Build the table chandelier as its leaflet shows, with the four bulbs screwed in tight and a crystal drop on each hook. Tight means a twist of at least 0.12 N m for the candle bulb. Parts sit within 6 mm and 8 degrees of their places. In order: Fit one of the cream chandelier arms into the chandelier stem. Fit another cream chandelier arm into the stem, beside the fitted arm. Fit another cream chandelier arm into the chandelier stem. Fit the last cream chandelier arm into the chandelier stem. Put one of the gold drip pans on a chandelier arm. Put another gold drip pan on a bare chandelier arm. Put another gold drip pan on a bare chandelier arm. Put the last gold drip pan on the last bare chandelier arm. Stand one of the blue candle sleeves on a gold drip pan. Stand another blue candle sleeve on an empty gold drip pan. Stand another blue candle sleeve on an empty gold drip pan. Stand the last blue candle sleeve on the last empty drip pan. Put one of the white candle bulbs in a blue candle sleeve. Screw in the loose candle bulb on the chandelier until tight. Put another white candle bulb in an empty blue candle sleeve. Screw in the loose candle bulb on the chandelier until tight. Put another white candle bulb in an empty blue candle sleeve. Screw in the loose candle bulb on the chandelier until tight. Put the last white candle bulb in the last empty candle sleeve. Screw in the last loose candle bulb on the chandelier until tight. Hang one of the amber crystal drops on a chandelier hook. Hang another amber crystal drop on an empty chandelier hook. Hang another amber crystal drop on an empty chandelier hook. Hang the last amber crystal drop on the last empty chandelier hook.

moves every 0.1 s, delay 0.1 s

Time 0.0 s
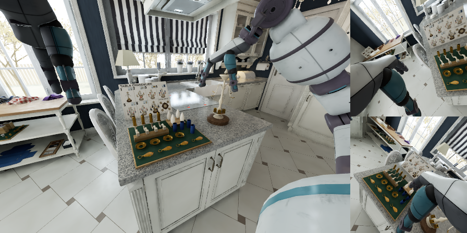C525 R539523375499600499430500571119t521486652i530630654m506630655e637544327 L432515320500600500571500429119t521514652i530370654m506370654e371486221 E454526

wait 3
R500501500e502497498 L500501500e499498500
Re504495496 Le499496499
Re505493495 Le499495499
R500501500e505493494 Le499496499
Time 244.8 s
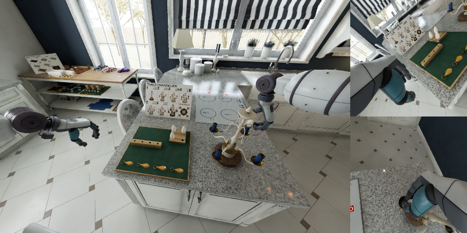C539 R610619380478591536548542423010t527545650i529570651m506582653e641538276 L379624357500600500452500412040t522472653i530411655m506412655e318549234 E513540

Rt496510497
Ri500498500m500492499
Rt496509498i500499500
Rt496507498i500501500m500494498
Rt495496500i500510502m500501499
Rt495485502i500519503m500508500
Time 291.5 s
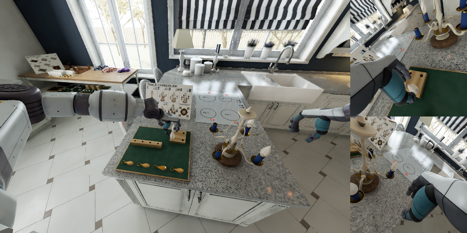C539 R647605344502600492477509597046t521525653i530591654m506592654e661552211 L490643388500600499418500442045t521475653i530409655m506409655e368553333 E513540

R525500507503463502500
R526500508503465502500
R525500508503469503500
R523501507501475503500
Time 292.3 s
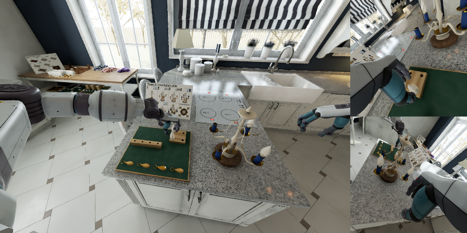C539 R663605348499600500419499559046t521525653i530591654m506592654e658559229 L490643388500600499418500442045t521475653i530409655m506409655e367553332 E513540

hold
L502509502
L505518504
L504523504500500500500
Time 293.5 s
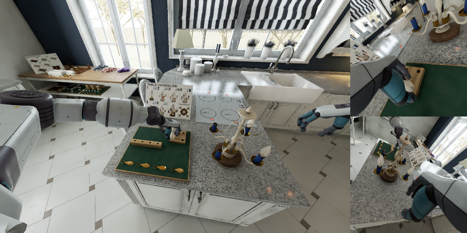C539 R663605348500600500419500559046t521525653i530591654m506592654e658559229 L491656389500600500418500442045t521475653i530409655m506409655e371559335 E513540

R500500500
hold
Lt500496500i500506500m500504500
Lt500492500i500509500m500507500
Lt500489500m500510500
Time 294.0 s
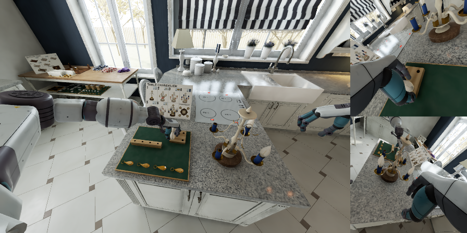C539 R663605348500600500419500559046t521525653i530591654m506592654e658559229 L491656389500600500418500442038t522472653i530414655m506412655e371559335 E513540

Lt500490500i500507500m500506500
Lt500496500i500505500m500506500
Lt500498499i500505499m500502499
Lt501488496i500510496m500505497
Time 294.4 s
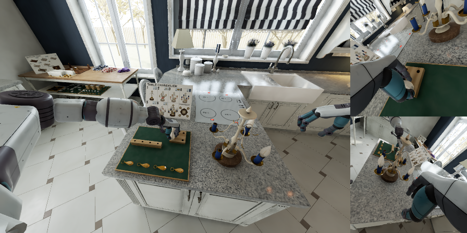C539 R663605348500600500419500559046t521525653i530591654m506592654e659559229 L491656389500600500418500442026t522466654i530420655m506419655e371559335 E513540

Lt502478493i500514495m500507497
L500497500t502476492i500514495m500507497
L500493500t501483495i499510497m500505498
L500486500
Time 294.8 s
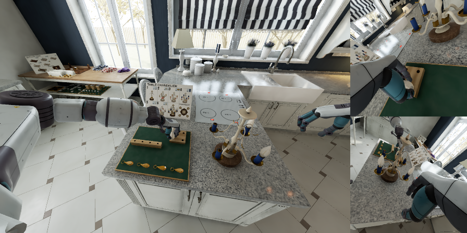C539 R663605348500600500419500559046t521525653i530591654m506592654e658559229 L491655389500600500418500442023t522464653i530422654m505419654e371558334 E513540

L500480500
L500481500i500510497
L500489500
L500498500
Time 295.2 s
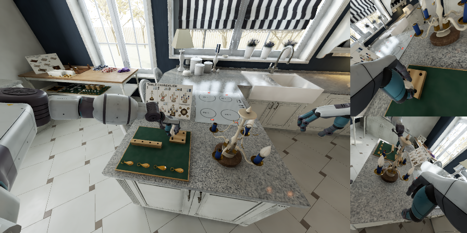C539 R663605349500600500419500559046t521525653i530591654m506592654e658559229 L491649389500600500418500442023t521464653i530422654m505419654e369556334 E513540

hold
hold
L508493501
L518486501500499500500e512493509
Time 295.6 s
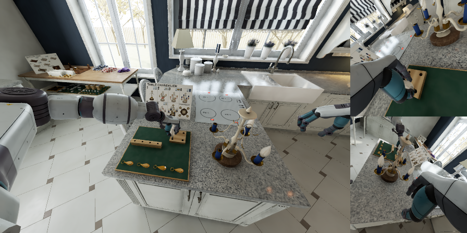C539 R663605348500600500419500559046t521525653i530591654m506592654e659559229 L492648389500600499418500442023t521464653i530422654m505419654e370556334 E513540

L532477501500498500500t502483495i499511497m501506498e521491515
L543474501500497500500t502484496i499510497e528492519
L553469502501496500500t502483495i499511496e536493523
L559466503501495500500t501484496i500510497e543491525
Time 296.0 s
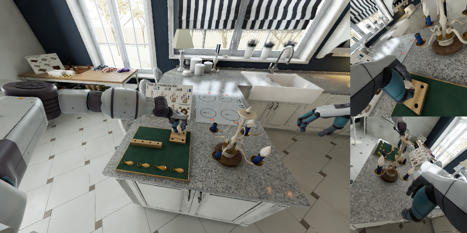C539 R663605348500600500419500559046t521525653i530591654m506592654e659559229 L508638389500600500421500439023t522464653i530422654m506419654e381552341 E513540

L562464504501495500500t502483495i500511497e549489525
L563464503500495500500t502480494i500513496m500507498e552488524
L563466503500495500500t502477493i499514496m500508498e555487522
L563467503500495500500t501484495i499510497m500506498e556486519
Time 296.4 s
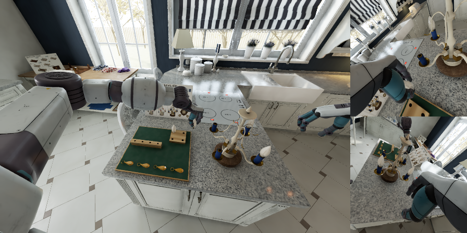C539 R663605348500600500419500559046t521525653i530591654m506592654e659559229 L533624390500600499425500434023t522464653i530422654m505419654e402548350 E513540

L558469504501495500500e554486515
L551473503501496500500t502482494i500512496e548488511
L539481502500497500500t502483495i500511496m501506498e538492507
L529487501t501484496i500510497e528494504
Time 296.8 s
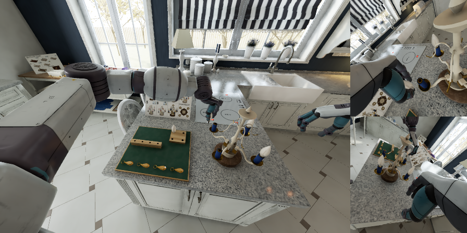C539 R663606349500600500419500559046t521525653i530591654m506592654e658559229 L554613391500600499429499429023t522464652i530422654m505419654e421543355 E513540

L515494501
L505498500
Lt502482495i499511497
hold
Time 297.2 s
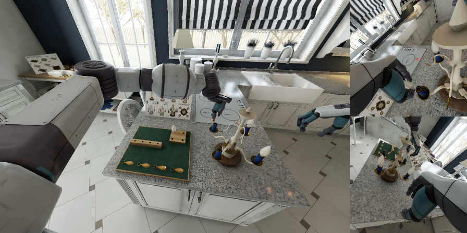C539 R663605349500600500419500559046t521525653i530591654m506592654e659559229 L558611391500600499430499429023t522464653i530422654m506419654e426542355 E513540

hold
hold
L505503495t502484496i500510497
L509505491
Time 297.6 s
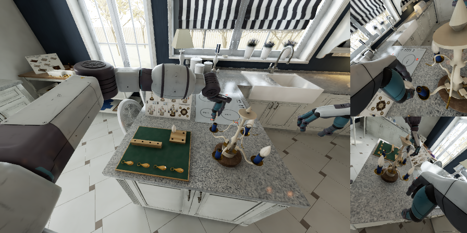C539 R663605349500600500419500559046t521525653i530591654m506592654e659559230 L559612390500600499430500429023t522464653i530422654m506419654e426542355 E513540

L508508491
L504508496
L501509499
L500508500
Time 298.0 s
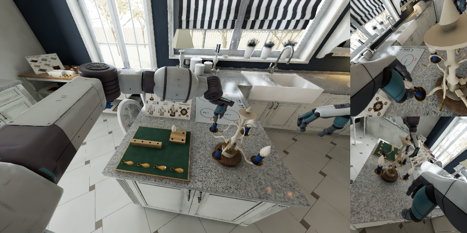C539 R663605349500600500419500559046t521525653i530591654m506592654e658559230 L561615388500600499429500429023t522464653i530422654m506419654e428544356 E513540

Lt501484496i499509497m500505498
L500502500
Lt501483495i499510497m500506498
hold
Lt501485496i500509497m501505498
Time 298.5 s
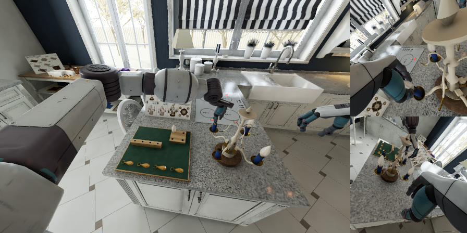C539 R663605349500600500419500559046t521525653i530591654m506592654e658559230 L561616388500600499429500429023t522464653i530422654m506419654e428545356 E513540

Lt501482495i499511497m501506498
L500502501t501485496i499509497m501505498
L500503500500507500500t501484495i499510497m500506498e498493500
L499503500500519499500t501481494i500512496m500507497e493491500
R500500500 L498503500500529499500t502478493i500514495m500508497
L498503500500533500500t502476492i500515495
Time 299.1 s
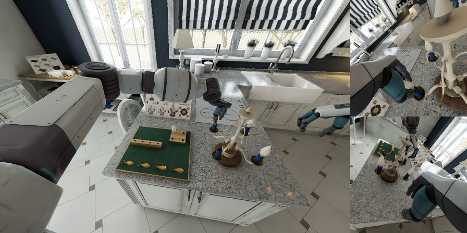C539 R663605348500600500419500559046t521525653i530591654m506592654e658559230 L561616388500600500416500446022t522464652i530422654m506419654e426543356 E513540

L499502500500533500500
L499502500499533499500m501508497
L499502500499533499500e506518500
L499502500499535500500
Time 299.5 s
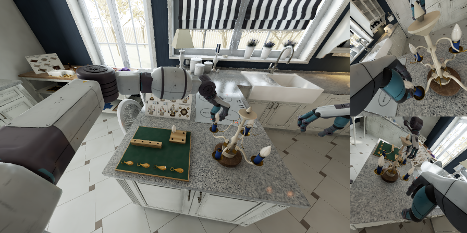C539 R663605348500600500419500559046t521525653i530591654m506592654e659559229 L560616388500600500401500484022t522464652i530422654m506419654e426549355 E513540

L500502500499536500500
L499503501499538500500e527524501
L499503501499542500500
L500502501500547500500e549512500
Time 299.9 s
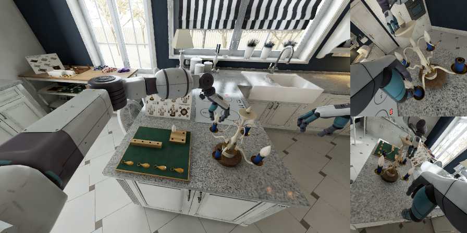C539 R663605348500600500419500559046t521525653i530591654m506592654e659559229 L559617388500600500409500541022t522463652i531422654m506419654e436557355 E513540

L500502501499551500500
L501502501500553501500
L501503501500554502500e576494491
L501503500500554502500
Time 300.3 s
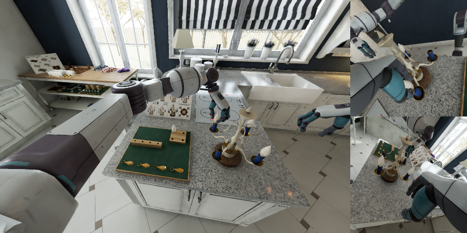C539 R663605348500600500419500559046t521525653i530591654m506592654e659559229 L559617388502600500450501587022t522463652i531422654m506419654e460559353 E513540

L501502500500554502500
L502502500500551502500e569488480
L502502499501535502500
L502502499501516502500
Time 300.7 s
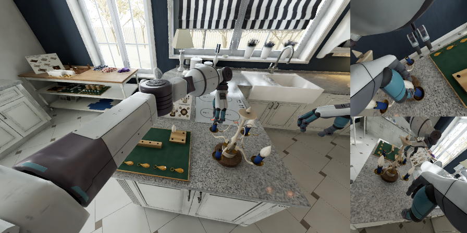C539 R663605348500600500419500559046t521525653i530591654m506592654e658559229 L559616389501600499522500598022t523464652i531422654m506420654e484554347 E513540

L500503499
hold
hold
Lt501478493
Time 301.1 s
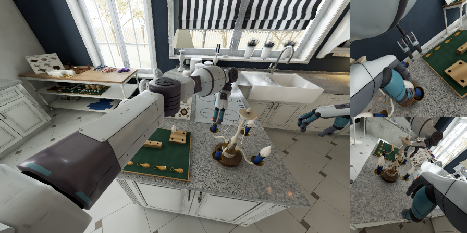C539 R663605348500600500419500559046t521525653i530591654m506592654e659559229 L559616389500600500525500597022t523464652i531422654m506420654e486554346 E513540

Lt500489497i499507498m500504499
Lt499500500i500500501m500500501
Lt500501500i500499500m500499500
hold
Lt500500499i500499499m500499499
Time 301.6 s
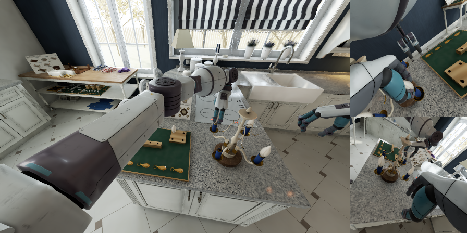C539 R663605348500600500419500559046t521525653i530591654m506592654e659559229 L559616389500600500525500597026t523466653i531421655m506419654e486554346 E513540

Lt500501500i500498500m500498500
Lt500505500i500493500m500494500
Lt499508500i500489500m500492500
Lt499507500i499492500m500495500
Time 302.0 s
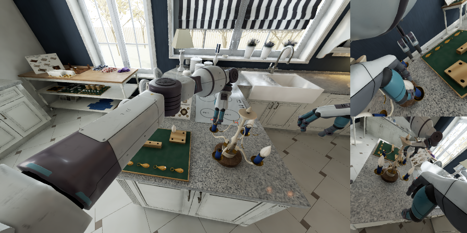C539 R663605348500600500419500559046t521525653i530591654m506592654e659559229 L559617389500600500525500597033t523469653i531416654m506415654e486554346 E513540

Lt499503501m500498501
L500499499504489500500e482496507
L500498498510473500500
L498496498515460500500e434489520
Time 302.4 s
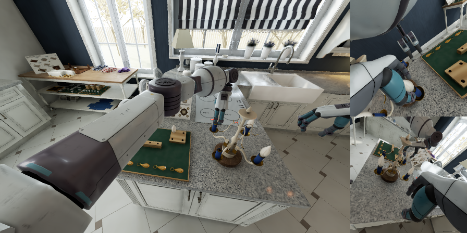C539 R663605348500600500419500559046t521525653i530591654m506592654e658559229 L559617389499600504516496599043t522474653i530410654m506411655e478553349 E513540

L499497496516453501500e436487517
L501498496517450503500e447483512
L504499496515450506500e466481507
L506501496513451509500e483478503
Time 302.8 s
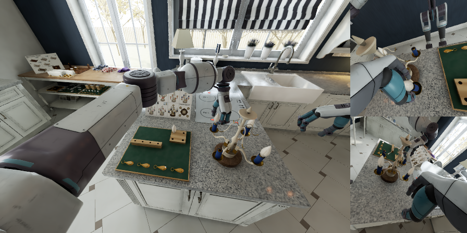C539 R663605348500600500419500559046t521525653i530591654m506592654e659559229 L560616388482595525448469580043t522474654i530410654m506411655e459546354 E513540

L507500499509449508500e493478501
L505500501505447505500e494482500
L502500504502445502500e492484500
L501500504501445500500e491485500
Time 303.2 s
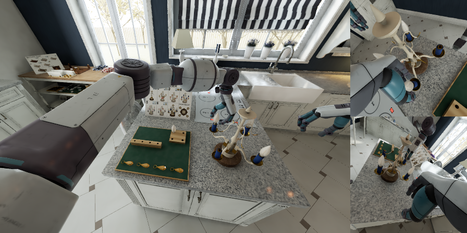C539 R663605349500600500419500559046t521525653i530591654m506592654e658559229 L560616388459590510413457523043t522474654i530410654m506411655e456538355 E513540

L500501505501446500500e490485501
L501499505501446500500e491482500
L501500504501446499500e493481499
L500499504501446499500e495479498
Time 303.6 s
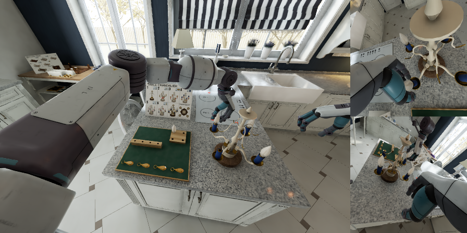C539 R663605348500600500419500559046t521525653i530591654m506592654e659559229 L561616388460590483417457464043t522474654i530410654m506411655e454532354 E513540

L498499504501447500500e497480497
L496502503500447500500e501483498
L497500504500446500500e503482497
L497499503501445501500e505482496
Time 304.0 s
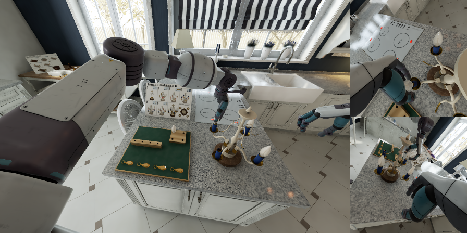C539 R663605348500600500419500559046t521525653i530591654m506592654e659559229 L561616388487590459472457414043t522474654i530410654m506411655e454524353 E513540

L497500501501445501500
L496501500500444501500e510487496
L496500500500442501500e513487495
L496499499500441501500e515489495
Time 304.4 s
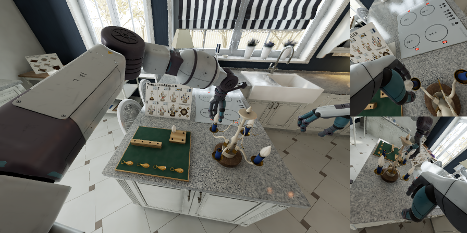C539 R663605348500600500419500559046t521525653i530591654m506592654e658559229 L561616389521590462541457420043t522474654i530410654m506411655e457519352 E513540

L496501498500442502500e515494496
L497500498500442502500e516496497
L498500496500442502500
L498501496499455501500e512500498
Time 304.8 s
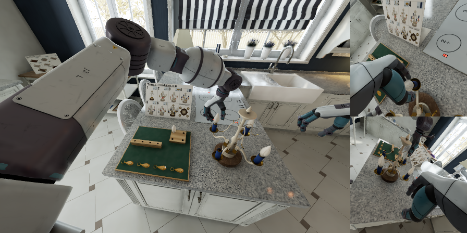C539 R663605348500600500419500559046t521525653i530591654m506592654e659559229 L560616389540590485584457467043t522474654i530410654m506411655e462517350 E513540

L499500498499478501500
hold
hold
L501501500500500500500
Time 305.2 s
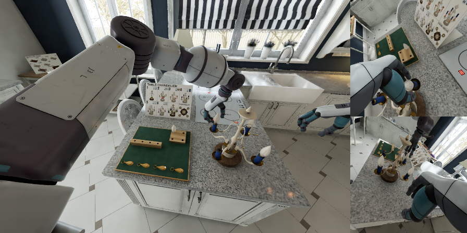C539 R663605348500600500419500559046t521525653i530591654m506592654e659559229 L560616389542591497590458494043t522474654i530410654m506411655e464517350 E513540

hold
hold
Lt500496500i500501501m500503500
Lt500493500i500505501m500505500
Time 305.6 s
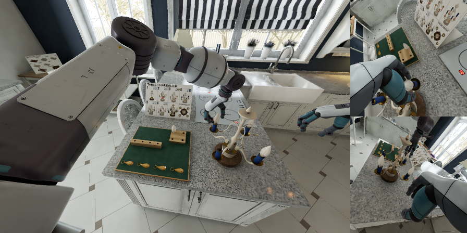C539 R663605348500600500419500559046t521525653i530591654m506592654e658559229 L560616389542591497590458494042t522473654i530410655m506412655e464516350 E513540

Li500508500m500505500
Lt500494500m500505500
Lt500495500i500502500m500506500
L500500500t500492498i500507498m500502499
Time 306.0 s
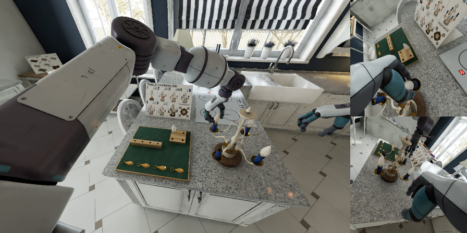C539 R663605348500600500419500559046t521525653i530591654m506592654e659559229 L560616389542591497590458494030t522467654i530415655m506417655e464516350 E513540

Lt501484496i500512497m500504498
Lt501483494i500513496
L500500500500506500500t501483495i500514497m500507498
L501500502500527500500t501483495
L502500504500548499500t502481495i499515496e489502502
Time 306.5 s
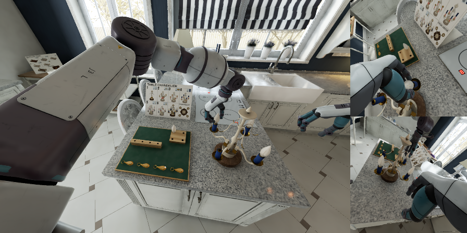C539 R663605348500600500419500559046t521525653i530591654m506592654e658559229 L560616389542591495590458488027t522465653i531417655m506418654e463517350 E513540

L503500503500559499500t502480495e481515506
L504500502500560499500t502477493i499517495m501508497e475531510
L503501502500559499500t502475493
L504501501500558499500t502477493i499516495
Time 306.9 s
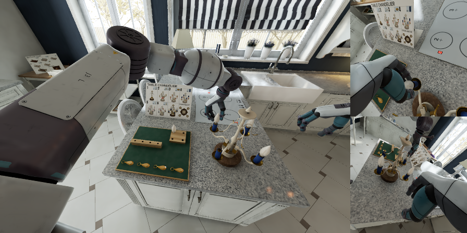C539 R663606349500600500419500559046t521525653i530591654m506592654e659559230 L561616390524591466554458427027t521465653i530418655m506418654e456526354 E513540

L506499499500556498500e489509503
L505499498500555498500t502478494e491509502
L504500497499555498500e493511502
L503500497499555499500e495514502
